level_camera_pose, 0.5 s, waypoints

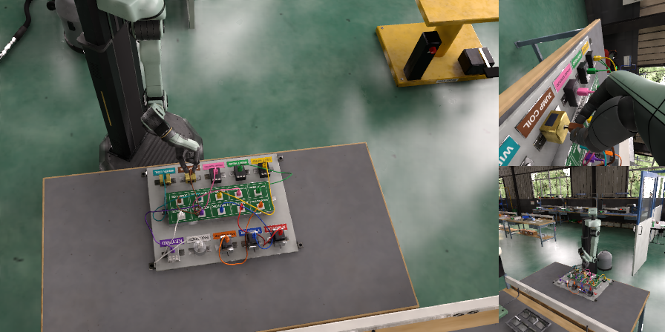R -91 1876 1009, 13 74 -66, 98 -1 18, 2, tips 20 41 149, 22 69 150, 8 54 77, -14 51 68. Base. Camera 2754, 7 87 48, 100 -8 0
R477969502513574434598499518002t500500500i500500500m500500500r500500500 B500500500

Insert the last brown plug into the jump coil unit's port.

R477970502513574434598499518000t502512497i502488497m500500499r500500499
